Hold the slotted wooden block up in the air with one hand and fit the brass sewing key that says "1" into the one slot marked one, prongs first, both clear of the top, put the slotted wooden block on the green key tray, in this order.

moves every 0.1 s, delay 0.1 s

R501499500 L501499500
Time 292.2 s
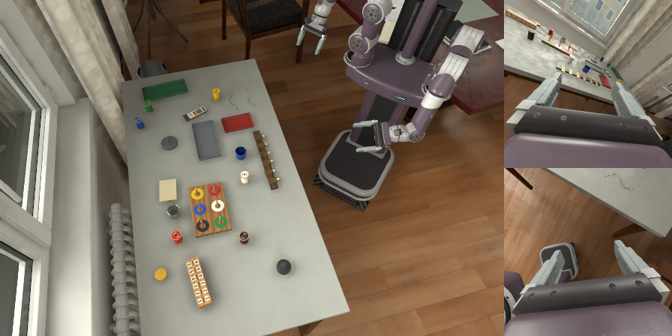C558 R570789603473591469420497560094e621684591 L608792470401511496492463593094e683724498

B502500501
B507498502
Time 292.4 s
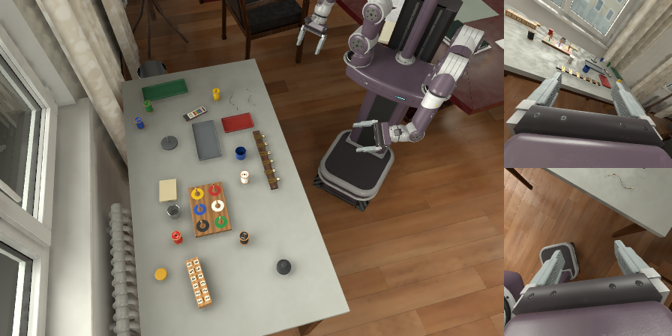C558 R570788603473591469420497560094e621683591 L608791470401511496492463593094e684724498

L500500499 B515497504
B523495507
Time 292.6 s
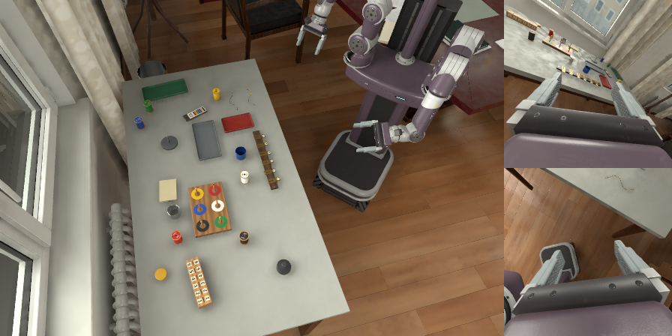C558 R569788602473591469420497560094e620683590 L608791469401511496492463593094e683724497

B530493509
B537492511
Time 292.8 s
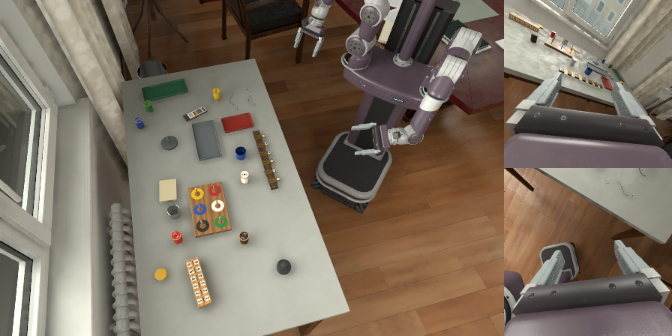C558 R565788596473591468419497559094e617683587 L605791465401511495491463592094e680724494

B544491513
B550489515
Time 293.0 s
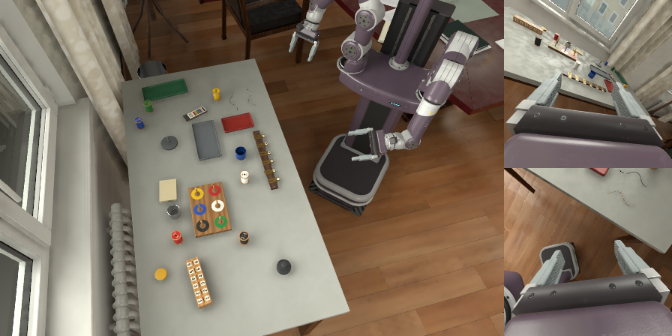C558 R558788589474591468419497558094e611683581 L601791458401511493489463592094e676724489

B555488516
B560488517
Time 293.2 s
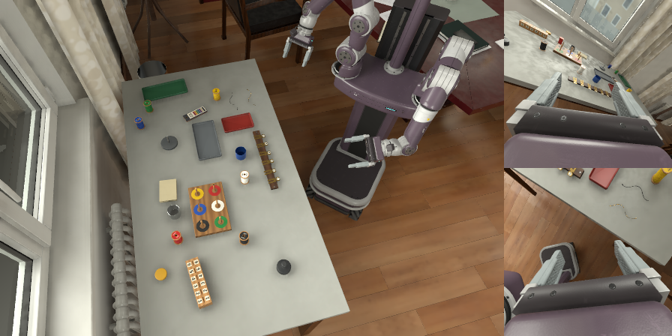C558 R550788578474591468417497556094e603683572 L596791448401511491487463592094e670724481

B564487519
B568486520
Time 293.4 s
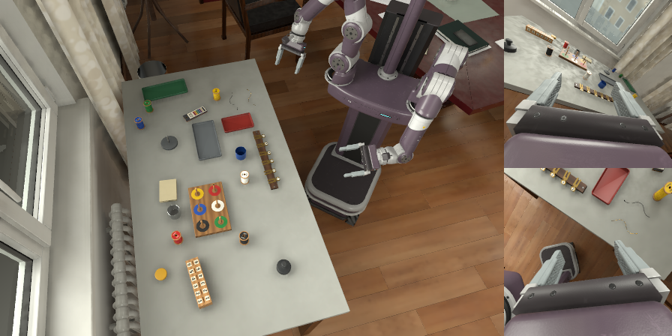C558 R541788566475591467416497554094e594683561 L589791437401511488485463592094e664724472

B571485521
B573485522
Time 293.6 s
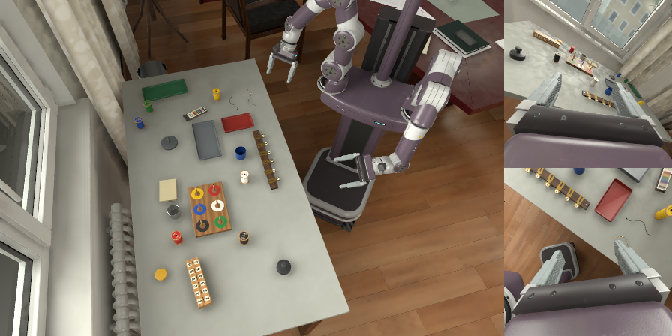C558 R531788552476591466414497551094e584683549 L583791424402511485482463591094e656724462

B573485522
B574485522
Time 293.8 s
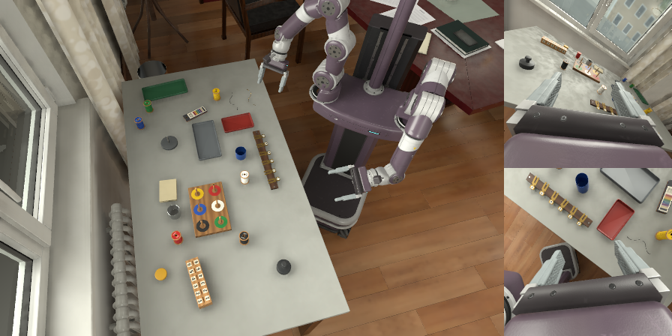C558 R520789536478591466413497549094e574683535 L576791410402511482479463591094e649724451

B573485521
B572485521
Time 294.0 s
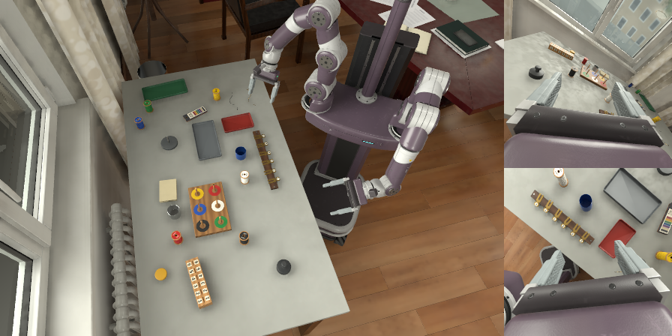C558 R510788520479591465411497546094e564683521 L570791396403511479476463590094e641724439

B569486521
B566486520
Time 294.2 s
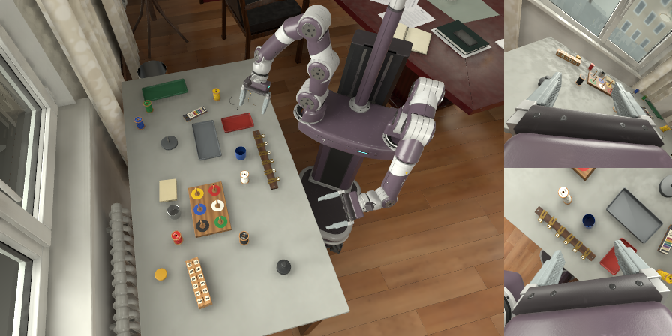C558 R501789504480591464410497543094e555683507 L565792382404511476474463589094e635724427

B563487518
B558488517
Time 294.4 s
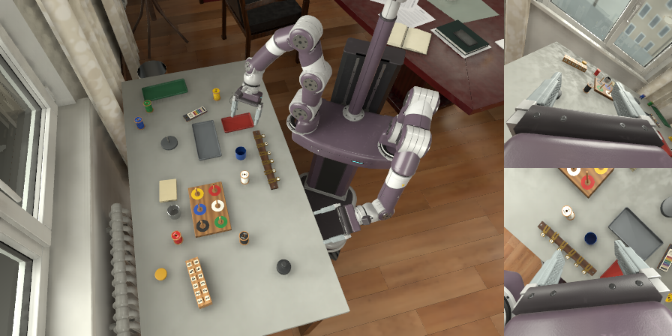C558 R493789489481591464409497541094e547683493 L560792369404511474471463588094e629724416

B553489516
B547490514
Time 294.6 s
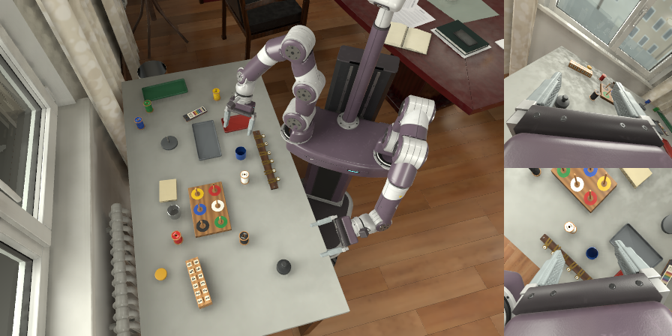C558 R486789476482591463408497538094e540683481 L556792358405512471469463587094e624724406

B541491512
B534493510
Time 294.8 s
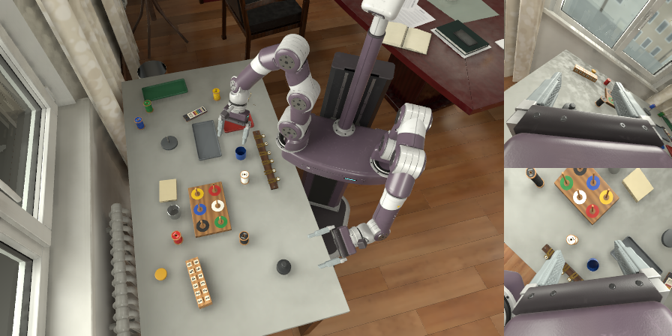C558 R481789466482591463407497536094e534683471 L554792349405512469467463587094e620724398

B526494508
B519496506
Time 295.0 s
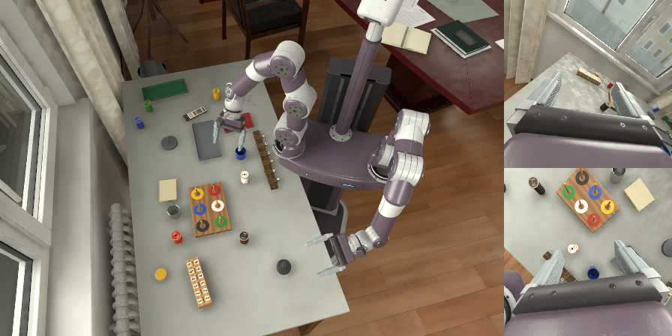C558 R477789458483591463406497535094e530683463 L552792342406512468466463586094e617724391

B511498503
hold
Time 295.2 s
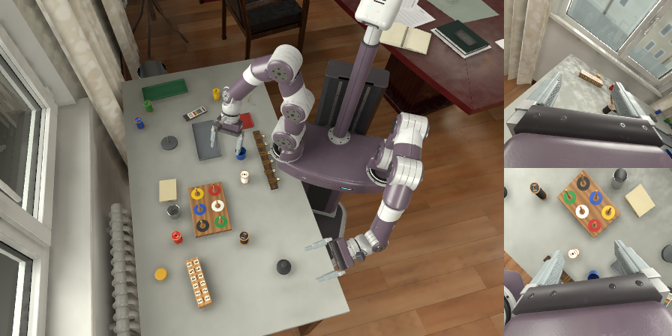C558 R476789454483591463406497534094e528683459 L551792339406511467465463586094e615724388

hold
hold
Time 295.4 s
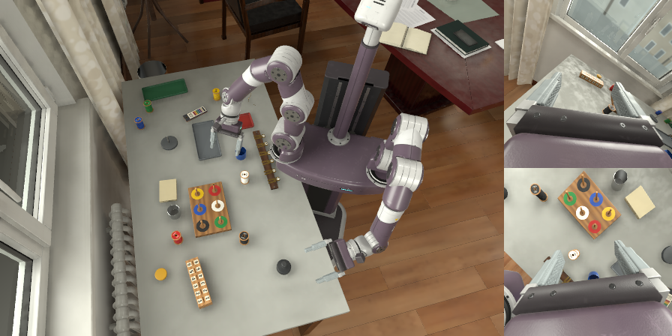C558 R476789454483591463406497534094e528683458 L551792338406511467465463586094e615724387

hold
hold
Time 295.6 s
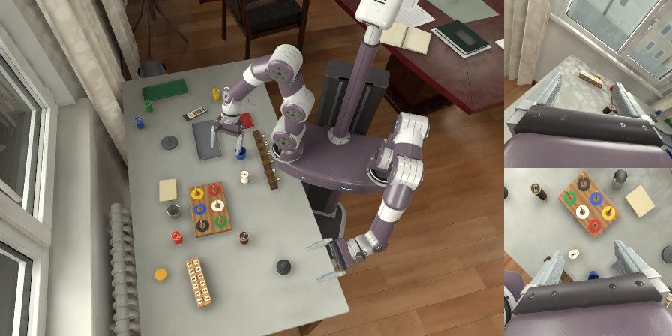C558 R476788454483591462406497534094e528683458 L551791339406511467466463586094e615724387

R494503490499497500481
R487508480498494500500
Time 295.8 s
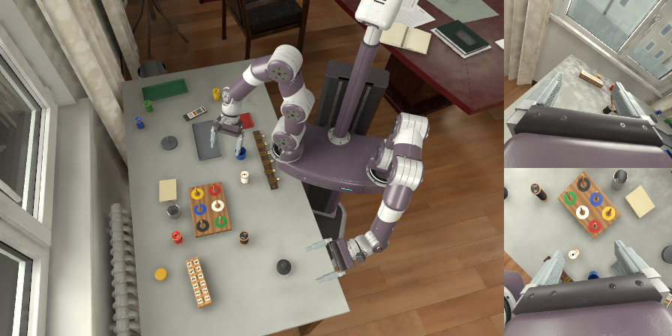C558 R476789454483591462406497534089e528683458 L551792339406511467465463586094e615724387

R479513470497491500500
R474515463497489500500
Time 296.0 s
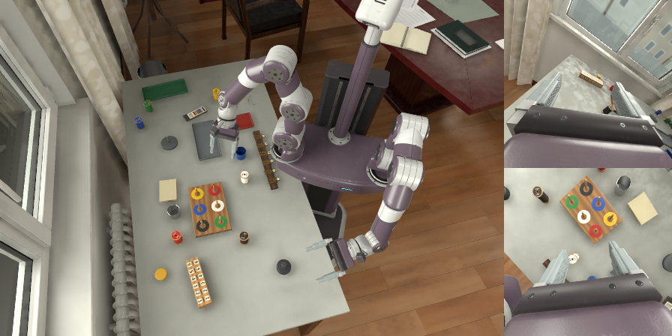C558 R472791449486591460404498529075e524684459 L551791339406511467466463586094e615724387

R473516457496489500500
R475515454496489500500
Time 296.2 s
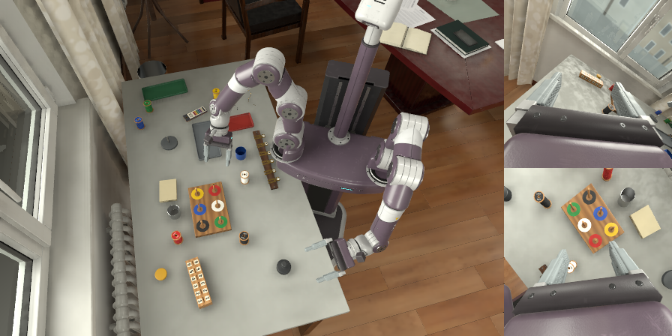C558 R467794441490590458402499521075e516686459 L551791339406511467465463586094e615724387

R478514452496489500500
R480513451496490500500
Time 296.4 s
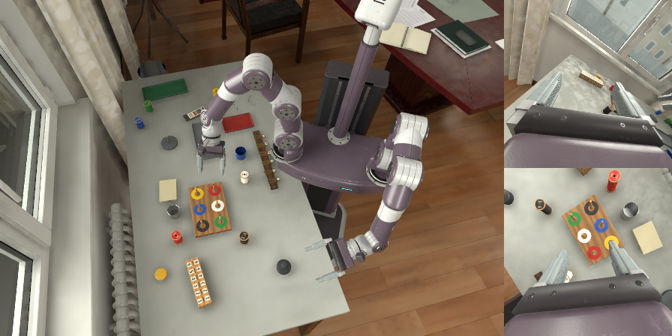C558 R461798431494589455401500513075e507689456 L551792339406511467465463586094e615724387

R482512450496490501500
R484512450496491501500
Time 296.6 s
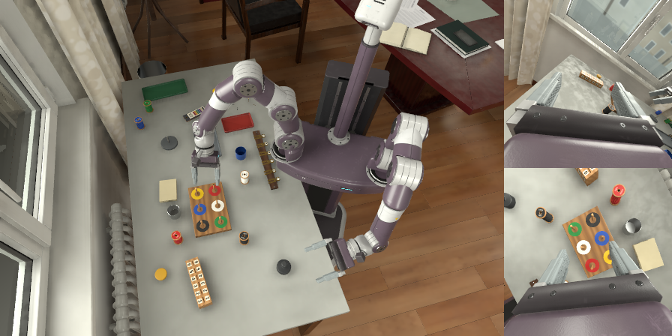C558 R457801421498588453400501506075e500693452 L551792339406511467465463586094e615724387

R486511449496491501500
R488510448496491500500
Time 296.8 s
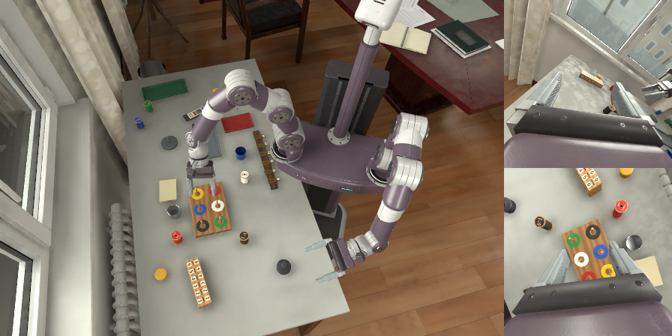C558 R454804410501587451400501499075e495697447 L551792339406511467465463586094e615724387

R491510447496492500500
R493510447496493501500
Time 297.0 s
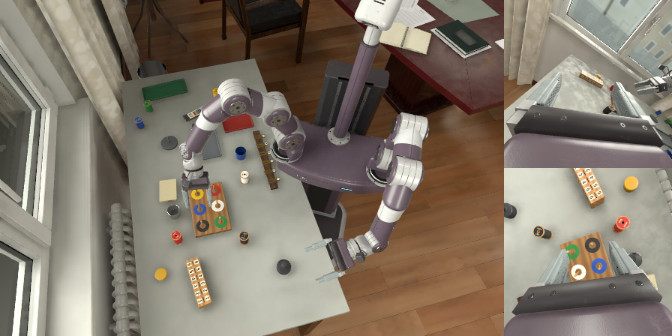C558 R451806399505586450400502492075e490701442 L551792339406512467465463586094e615724387

R495509446496493501500
R497509446497492500500
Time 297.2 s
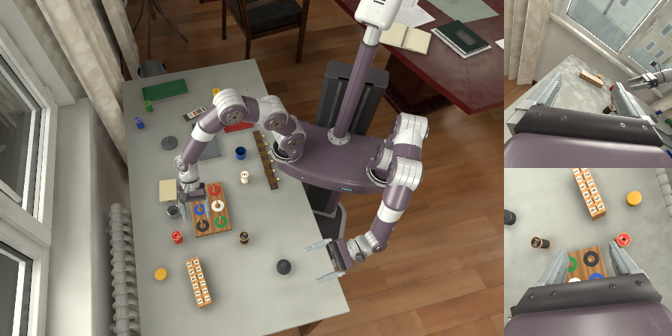C558 R449809388508585448401501487075e487705436 L551792339406512467465463586094e615724387

R500509446497492500500
R502508446497493501500
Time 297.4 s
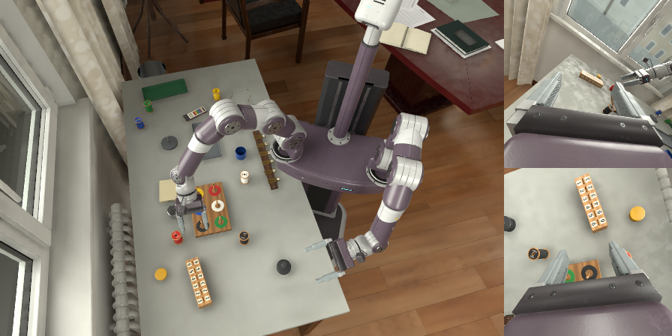C558 R449811377512584448402502481075e484709429 L551792339406512467465463586094e615724387

R504507446496494501500
R506508446496494500500
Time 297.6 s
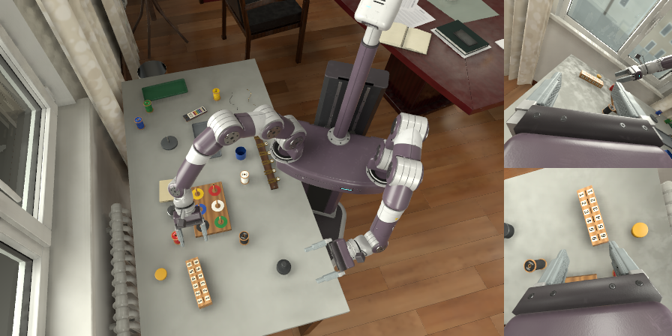C558 R449813365514584447403501476075e483714423 L551792339406512467465463586094e615724387

R507508446497494500500
R508509447497494500500
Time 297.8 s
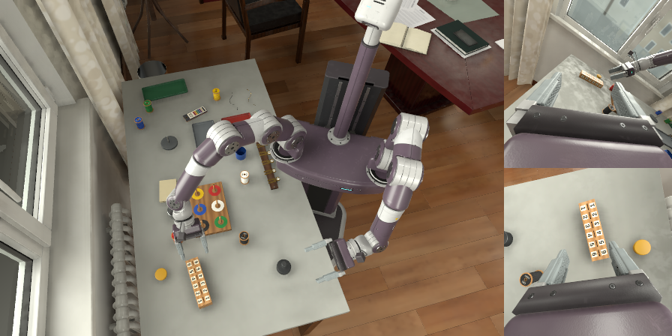C558 R450816354517582446404501471075e482719417 L551792339406511467465463586094e615724387

R507516456497495500500
R505525468497496501500
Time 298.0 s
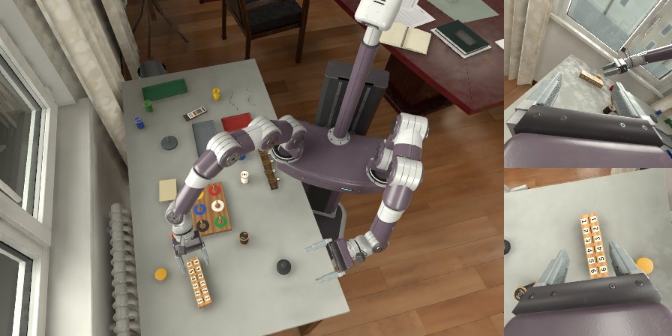C558 R452818343520582446406501467075e482725410 L551792339406512467465463586094e615724387

R502527483498498501500
R501522494
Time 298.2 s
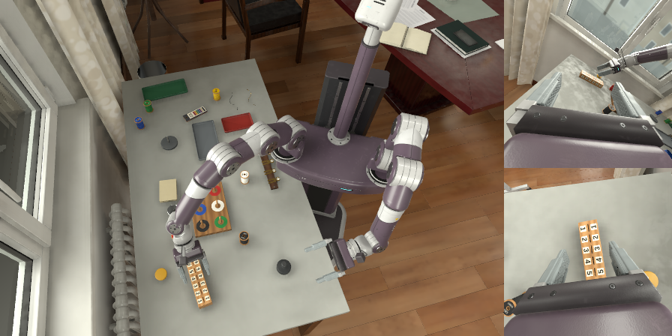C558 R452824338521581446407501464075e481732406 L551792339406512467465463586094e615724387

R501512499
hold
